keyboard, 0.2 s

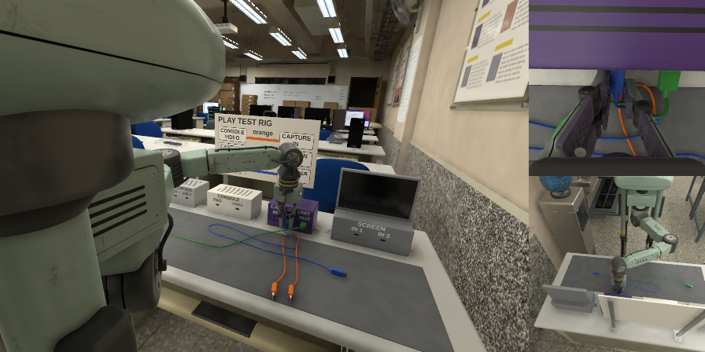R 98 389 766, 5 99 15, 93 0 -36, 15. Base. Camera 435, 1 28 96, 100 -5 0

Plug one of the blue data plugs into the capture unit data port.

> d3 w5 x7
